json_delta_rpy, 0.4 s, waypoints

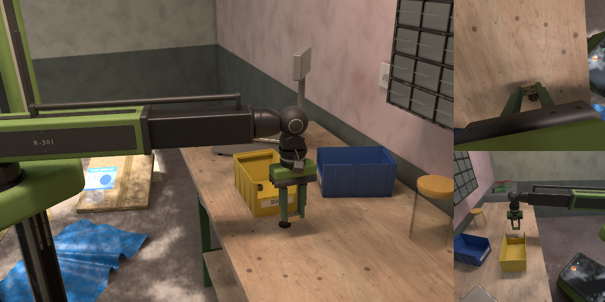R 621 472 826, 1 1 -100, -62 -78 -2, 36. Camera 1076 -394 1423, -56 73 -39, 80 59 -4

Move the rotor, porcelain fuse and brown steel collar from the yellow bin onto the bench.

{"arm": {"position": {"x": -0.1, "y": 0.0, "z": -47.2}, "rotation": {"roll": 0.3, "pitch": 0.1, "yaw": 0.0}, "grip": 0.23}}
